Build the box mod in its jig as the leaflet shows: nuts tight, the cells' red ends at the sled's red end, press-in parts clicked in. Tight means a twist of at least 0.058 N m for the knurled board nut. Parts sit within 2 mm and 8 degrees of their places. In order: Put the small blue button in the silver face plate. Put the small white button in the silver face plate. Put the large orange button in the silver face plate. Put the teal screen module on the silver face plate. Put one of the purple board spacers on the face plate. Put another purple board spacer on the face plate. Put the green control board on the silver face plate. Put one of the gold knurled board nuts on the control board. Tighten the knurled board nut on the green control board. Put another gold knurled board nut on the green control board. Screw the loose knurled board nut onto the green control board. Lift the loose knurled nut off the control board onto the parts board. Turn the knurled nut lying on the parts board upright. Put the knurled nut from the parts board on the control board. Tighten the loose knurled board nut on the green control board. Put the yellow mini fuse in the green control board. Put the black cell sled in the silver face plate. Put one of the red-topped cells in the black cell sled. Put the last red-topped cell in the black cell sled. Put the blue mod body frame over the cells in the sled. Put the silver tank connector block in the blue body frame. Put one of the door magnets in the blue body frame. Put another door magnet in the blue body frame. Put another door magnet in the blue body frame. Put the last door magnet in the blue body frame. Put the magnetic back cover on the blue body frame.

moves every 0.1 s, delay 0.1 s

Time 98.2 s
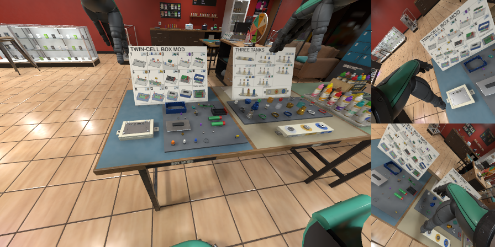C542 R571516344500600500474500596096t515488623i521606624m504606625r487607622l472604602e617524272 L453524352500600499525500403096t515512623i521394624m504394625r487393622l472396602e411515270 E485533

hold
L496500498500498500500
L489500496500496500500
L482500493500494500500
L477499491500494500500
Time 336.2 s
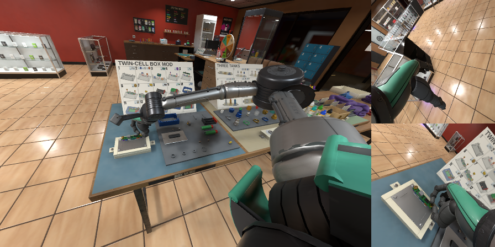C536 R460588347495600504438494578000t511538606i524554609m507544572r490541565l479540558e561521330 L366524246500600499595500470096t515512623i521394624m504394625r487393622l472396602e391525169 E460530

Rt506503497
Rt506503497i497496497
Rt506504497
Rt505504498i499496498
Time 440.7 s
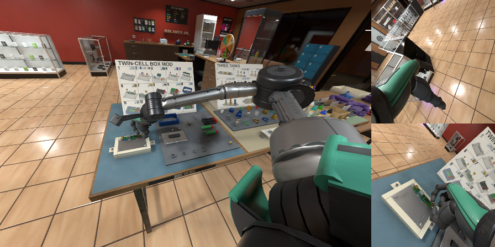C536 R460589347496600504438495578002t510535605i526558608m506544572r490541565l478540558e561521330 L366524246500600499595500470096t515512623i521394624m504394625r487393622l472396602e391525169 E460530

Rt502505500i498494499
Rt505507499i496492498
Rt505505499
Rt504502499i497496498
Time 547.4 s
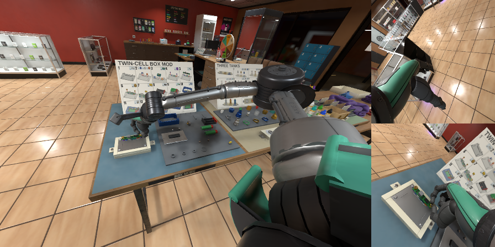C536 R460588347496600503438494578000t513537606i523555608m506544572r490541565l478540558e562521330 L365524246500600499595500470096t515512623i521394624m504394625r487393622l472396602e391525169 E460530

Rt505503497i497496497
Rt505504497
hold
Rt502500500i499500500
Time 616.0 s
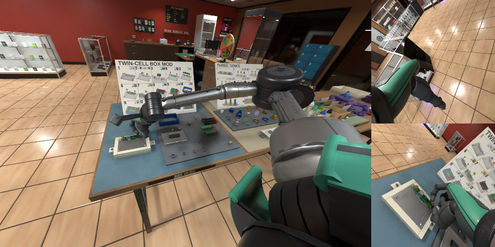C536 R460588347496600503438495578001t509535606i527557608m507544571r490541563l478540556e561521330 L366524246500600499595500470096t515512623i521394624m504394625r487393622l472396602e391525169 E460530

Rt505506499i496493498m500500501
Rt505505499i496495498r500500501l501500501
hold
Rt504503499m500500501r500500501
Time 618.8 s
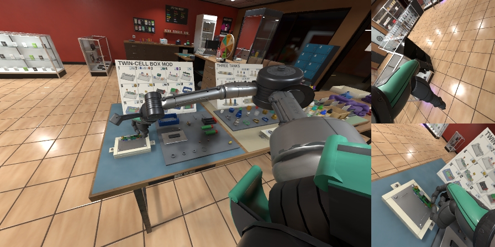C536 R460588347496600504438494578000t514536607i521555608m507544573r490541565l479540559e561521330 L365524246500600499595500470096t515512623i521394624m504394625r487393622l472396602e391525169 E460530

Ri499496497
hold
Rt501499499i499502499
Rt501497500i499505500
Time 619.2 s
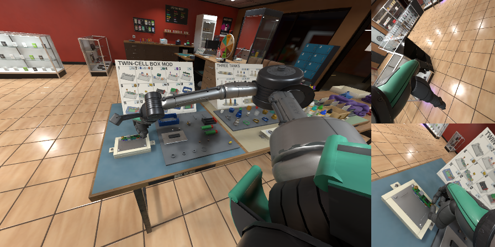C536 R460588347496600504438494578000t517536606i519556608m507544573r490541565l479540559e561521330 L366524246500600499595500470096t515512623i521394624m504394625r487393622l472396602e391525169 E460530

hold
Rt497498500i503503500
Rt493500500i507499500
Rt490502500i508497500
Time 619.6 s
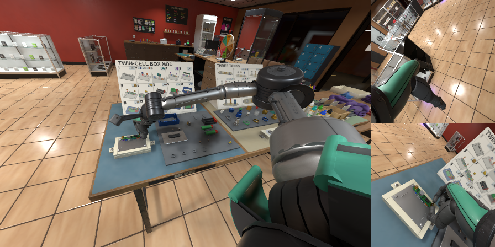C536 R460588347496600503438495578004t517533605i520560608m507544573r490541565l479540559e561521330 L366524246500600499595500470096t515512623i521394624m504394625r487393622l472396602e391525169 E460530

Ri506496500
Rt497504500i501495499
Rt503505499i498494498
Rt505507499i496493498
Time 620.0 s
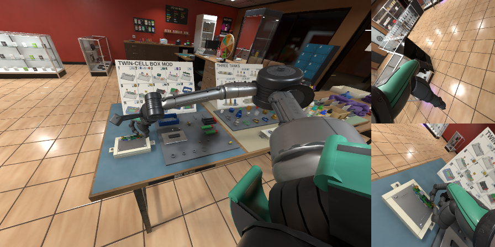C536 R460588347496600503438495578000t508537606i527555607m507544573r490541565l479540559e561521330 L365524246500600499595500470096t515512623i521394624m504394625r487393622l472396602e391525169 E460530

Rt505504499
Ri497497499
Rt505503498i497497498
Rt505503498i497497498
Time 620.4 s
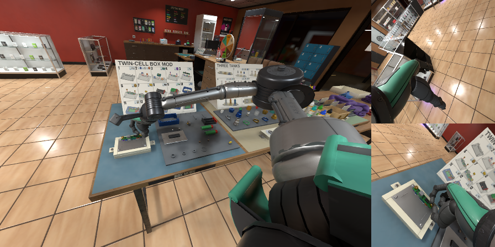C536 R460588347495600504438494578000t511538606i525554608m507544573r490541565l479540559e561521330 L365524246500600499595500470096t515512623i521394624m504394625r487393622l472396602e391525169 E460530

Rt505503498i497497498
Rt505504498i496497498
Rt506504498
hold
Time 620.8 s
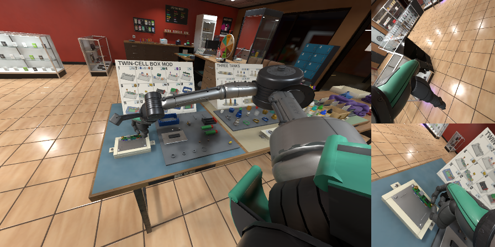C536 R460588347495600504438494578000t514536606i520555608m507544573r490541565l479540559e561521330 L366524246500600499595500470096t515512623i521394624m504394625r487393622l472396602e391525169 E460530

hold
Rt502499499i499501500
Rt502498499i499504500
Rt502497499i499505500
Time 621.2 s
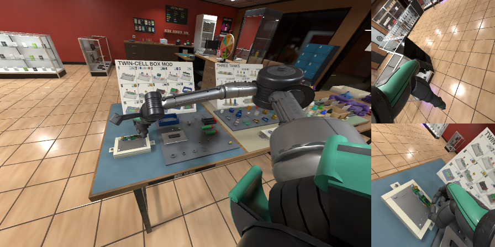C536 R460588347495600503438494578000t517536606i519556608m507544573r490541565l479540559e561521330 L365524246500600499595500470096t515512623i521394624m504394625r487393622l472396602e391525169 E460530

Rt499498500i502504500
Rt494499500i505501500
Rt491501500i508498500
Rt491502500i507496500
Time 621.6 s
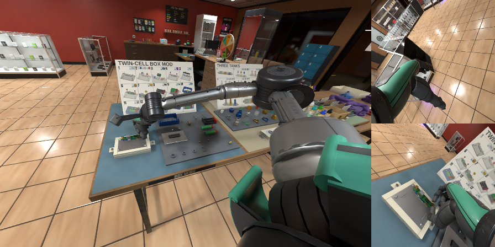C536 R460588347496600503438495578004t515534605i522560608m507544573r490541565l479540559e561521330 L366524246500600499595500470096t515512623i521394624m504394625r487393622l472396602e391525169 E460530

Rt496503500i504495499
Rt501505500i499494499
Rt504506499i496494498
Rt505505499i496495499
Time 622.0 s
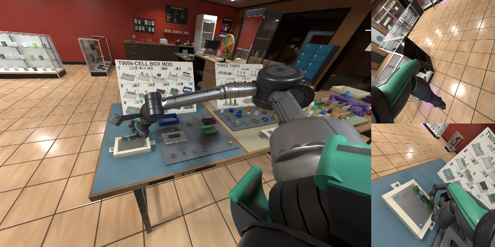C536 R460588347496600503438495578000t509537605i527555607m507544573r490541565l479540559e561521330 L366524246500600499595500470096t515512623i521394624m504394625r487393622l472396602e391525169 E460530

hold
Ri497496498
Rt505503498
Rt505503498i497497498
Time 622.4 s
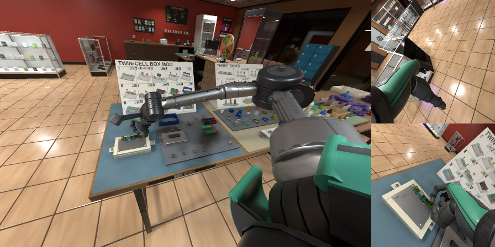C536 R460588347495600504438494578000t511538606i524554608m507544573r490541565l479540559e561521330 L366524246500600499595500470096t515512623i521394624m504394625r487393622l472396602e391525169 E460530

Rt506503498i497497498
hold
Rt506504497i498496497
hold
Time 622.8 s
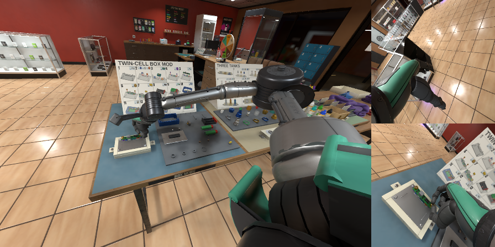C536 R460588347496600504438494578000t515536607i521555608m507544573r490541565l479540559e561521330 L366524246500600499595500470096t515512623i521394624m504394625r487393622l472396602e391525169 E460530

Rt502500499i498500499
Rt501499500i499502500
Rt501497500i499505500
Rt500497500i501504500
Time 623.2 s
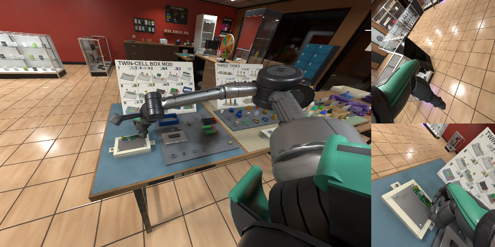C536 R460588347496600503438495578000t518536606i519556608m507544573r490541565l479540559e561521330 L365524246500600499595500470096t515512623i521394624m504394625r487393622l472396602e391525169 E460530

Rt496498500i504502500
Rt492501500i507499500
Rt491502500i508497500
Rt494503500i505496500
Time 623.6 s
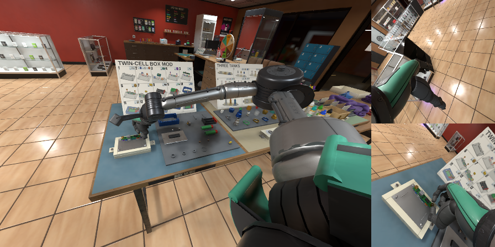C536 R460589347496600503438495578004t514533606i522560608m507544573r490541565l479540559e561521330 L366524246500600499595500470096t515512623i521394624m504394625r487393622l472396602e391525169 E460530

Rt499504499i501495499
Rt503506499i497494498
Rt505506499i496493498
Ri496496499
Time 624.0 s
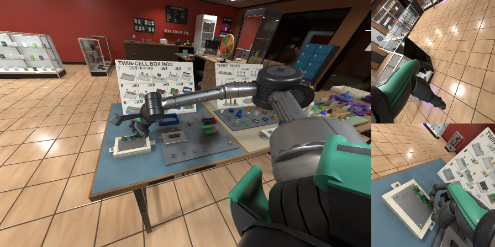C536 R460588347496600503438495578000t510538605i526554607m507544573r490541565l479540559e561521330 L366524246500600499595500470096t515512623i521394624m504394625r487393622l472396602e391525169 E460530

Rt504503499
hold
Rt505503498i497496497
Rt505503498
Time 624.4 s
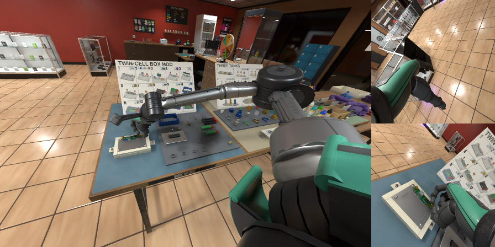C536 R460588347495600504438494578000t511538606i523554608m507544573r490541565l479540559e561521330 L365524246500600499595500470096t515512623i521394624m504394625r487393622l472396602e391525169 E460530

Rt506504497i497497497
Rt506504498
hold
hold
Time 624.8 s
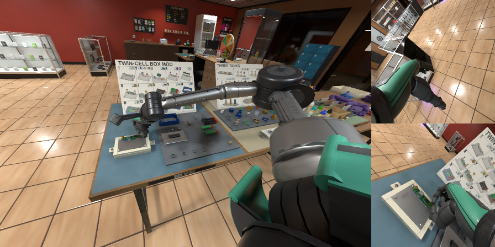C536 R460588347496600504438494578000t516536606i520556607m507544573r490541565l479540559e561521330 L366524246500600499595500470096t515512623i521394624m504394625r487393622l472396602e391525169 E460530

Rt502499499i499501500
Rt502498499i499504500
Rt501497499i499505500
Rt498498500i502503500
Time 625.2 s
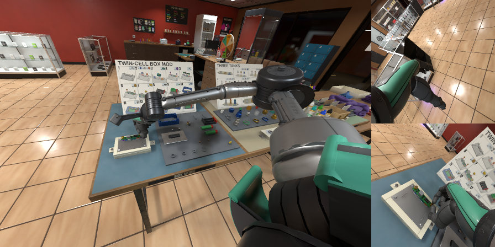C536 R460588347496600503438495578001t518535605i519558607m507544573r490541565l479540559e561521330 L365524246500600499595500470096t515512623i521394624m504394625r487393622l472396602e391525169 E460530

Rt494499500i506500500
Rt491501500i508497500
Rt492502500i507496500
Rt496503500i502496500
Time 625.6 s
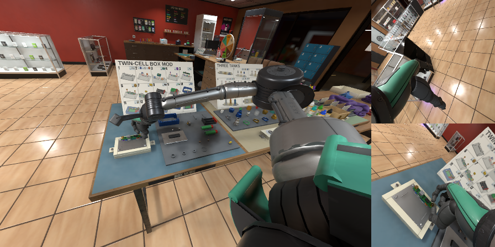C536 R460588347496600503438495578002t511534605i526558607m507544573r490541565l479540559e561521330 L366524246500600499595500470096t515512623i521394624m504394625r487393622l472396602e391525169 E460530

Rt501505500i498495499
Rt505507499i496493498
Rt505505499
Ri497496499
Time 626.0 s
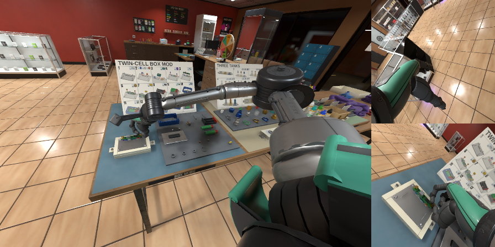C536 R460588347496600503438495578000t510538605i525553607m507544573r490541565l479540559e561521330 L366524246500600499595500470096t515512623i521394624m504394625r487393622l472396602e391525169 E460530

Rt505503498i497497498
Rt505503498
Rt506503498i497497498
Rt506504498i497497498
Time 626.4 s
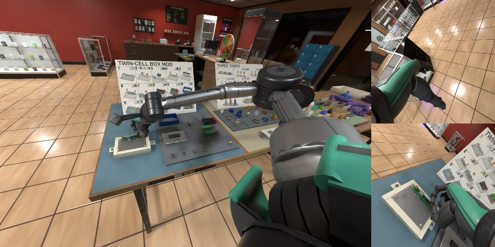C536 R460588347496600504438494578000t512537606i524554608m507544573r490541565l479540559e561521330 L365524246500600499595500470096t515512623i521394624m504394625r487393622l472396602e391525169 E460530

Ri497497498
Rt505504498i498496498
hold
Rt502500499i499500499
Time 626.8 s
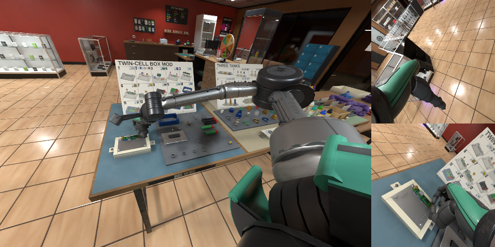C536 R460588347496600503438494578000t516536606i519556608m507544573r490541565l479540559e561521330 L366524246500600499595500470096t515512623i521394624m504394625r487393622l472396602e391525169 E460530

Rt502498499i499503499
Rt502497499i499505499
Rt499497500i501504500
Rt495499500i505502500
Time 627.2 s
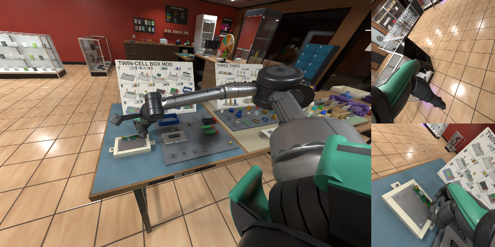C536 R460589347496600503438495578003t519534605i518559607m507544573r490541565l479540559e561521330 L365524246500600499595500470096t515512623i521394624m504394625r487393622l472396602e391525169 E460530

Rt491501500i507498500
Rt491502500i508496500
Rt495503500i504496500
Rt500504500i500495500
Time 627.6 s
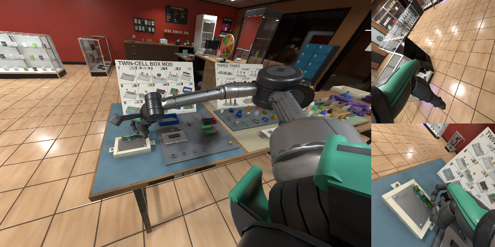C536 R460588347496600503438495578002t510534605i526558607m507544573r490541565l479540559e561521330 L366524246500600499595500470096t515512623i521394624m504394625r487393622l472396602e391525169 E460530

Rt504506499i496494499
Rt505506499i496493498
Ri497496499
Rt504503499
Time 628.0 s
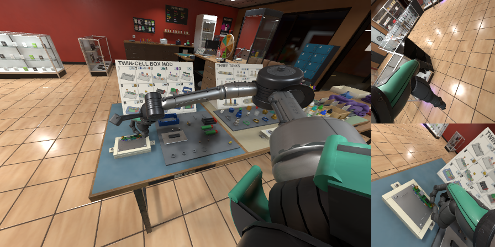C536 R460588347496600504438494578000t510538606i525554608m507544573r490541565l479540559e561521330 L366524246500600499595500470096t515512623i521394624m504394625r487393622l472396602e391525169 E460530

Rt505503498
Rt505503498i497497497
Rt505503498i496497497
Rt505504498
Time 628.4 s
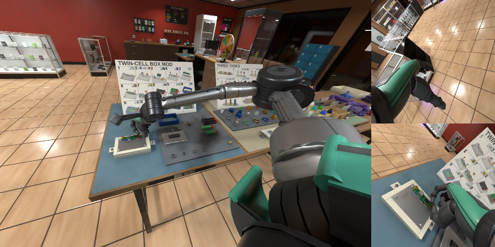C536 R460588347496600503438494578000t513537606i523555608m507544573r490541565l479540559e561521330 L366524246500600499595500470096t515512623i521394624m504394625r487393622l472396602e391525169 E460530

Rt505504498i498496498
Rt505504498i499496498
hold
Rt502498499i499502499
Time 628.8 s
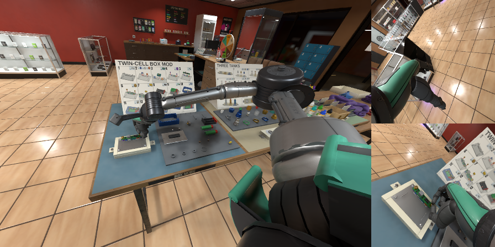C536 R460588347496600503438494578000t516536606i519556608m507544573r490541565l479540559e561521330 L366524246500600499595500470096t515512623i521394624m504394625r487393622l472396602e391525169 E460530

Rt502497499i499505499
Rt501497500i500505500
Rt497498500i503503500
Rt493500500i507499500
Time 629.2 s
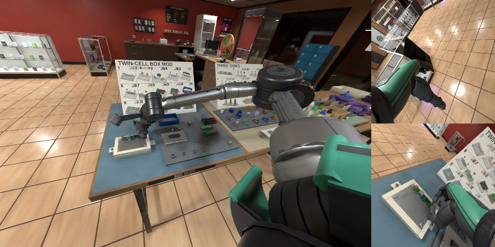C536 R460589347496600503438495578003t518534605i518560607m507544573r490541565l479540559e561521330 L365524246500600499595500470096t515512623i521394624m504394625r487393622l472396602e391525169 E460530

Rt490502500i508496500
Ri506496500
Rt497504500i501495500
Rt503505499i498494499
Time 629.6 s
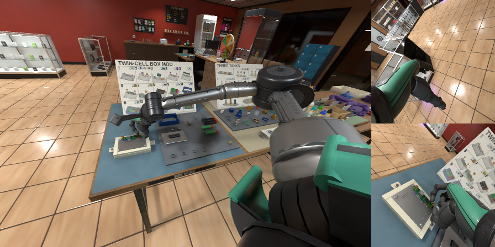C536 R460588347496600503438495578000t508535606i527557607m507544573r490541565l479540559e561521330 L365524246500600499595500470096t515512623i521394624m504394625r487393622l472396602e391525169 E460530

Rt505507499i496493498
Rt505504499
Ri497497498
Rt505503499
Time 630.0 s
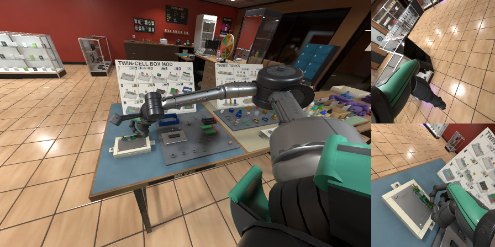C536 R460588347496600504438494578000t510538606i526553608m507544573r490541565l479540559e561521330 L366524246500600499595500470096t515512623i521394624m504394625r487393622l472396602e391525169 E460530

Rt505503498i496497497
Rt505503498i496497498
Rt506503498
Ri498496498
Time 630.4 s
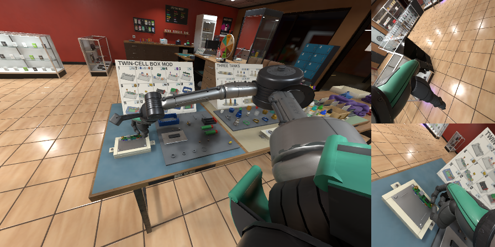C536 R460588347496600503438494578000t513536606i521555608m507544573r490541565l479540559e561521330 L365524246500600499595500470096t515512623i521394624m504394625r487393622l472396602e391525169 E460530

Rt505505498
Ri499496498
Rt502499499i499501499
Rt502498499i499504499
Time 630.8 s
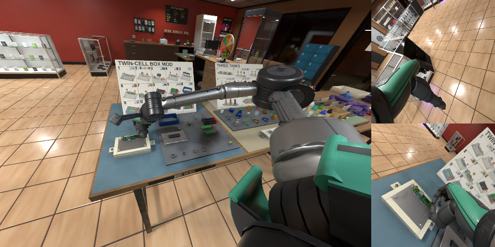C536 R460588347496600503438494578000t517536606i519556608m507544573r490541565l479540559e561521330 L366524246500600499595500470096t515512623i521394624m504394625r487393622l472396602e391525169 E460530

Rt501497499i499505499
Rt498498500i501504500
Rt494499500i505501500
Rt491501501i508497501
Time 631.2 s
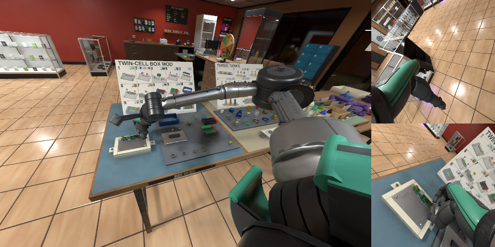C536 R460589347496600503438495578004t518534605i518560607m507544573r490541565l479540559e561521330 L366524246500600499595500470096t515512623i521394624m504394625r487393622l472396602e391525169 E460530

Rt492502500i508496500
Rt496503500i504495500
Rt501505500i499494499
Rt504506499i496493498
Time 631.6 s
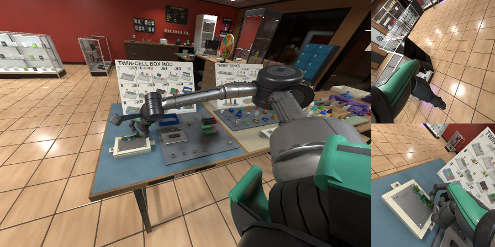C536 R460588347496600503438495578000t509536606i527556608m507544573r490541565l479540559e561521330 L365524246500600499595500470096t515512623i521394624m504394625r487393622l472396602e391525169 E460530

Rt505505499i496495498
hold
Ri497497498
Rt505503498
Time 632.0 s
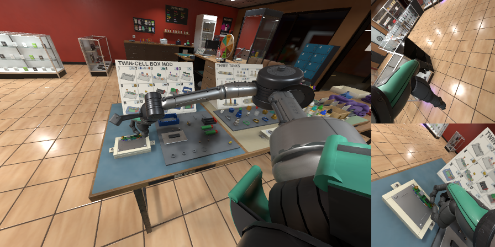C536 R460588347496600504438494578000t511538606i525554608m507544573r490541565l479540559e561521330 L366524246500600499595500470096t515512623i521394624m504394625r487393622l472396602e391525169 E460530

Ri497497498
Rt505503498i496496498
Rt505504498
Rt505504498
